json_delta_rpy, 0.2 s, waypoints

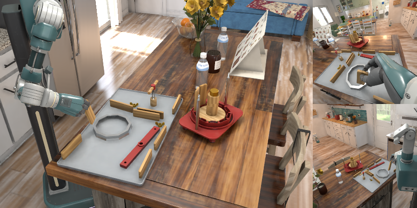R 130 -471 181, 45 58 -68, 79 -62 0, 0, tips 15 36 124, 16 56 125, 7 44 63, -10 42 56, -22 42 51. Base. Camera 79 -1581 904, 25 79 -56, 95 -31 -2

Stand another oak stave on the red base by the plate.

{"arm": {"position": {"x": 34.4, "y": -9.4, "z": 32.6}, "rotation": {"roll": -0.9, "pitch": 0.7, "yaw": -2.5}, "thumb": {"thumb_x": 1.7, "thumb_y": 10.6, "thumb_z": -3.3}, "index": {"index_x": 1.6, "index_y": -10.3, "index_z": -3.9}, "middle": {"middle_x": -0.1, "middle_y": 0.0, "middle_z": -0.2}, "ring": {"ring_x": -0.3, "ring_y": 0.2, "ring_z": -0.2}, "little": {"little_x": 0.5, "little_y": 0.0, "little_z": -0.2}}, "base": {"forward": -0.2, "left": 0.2, "turn_left": 0.0}}
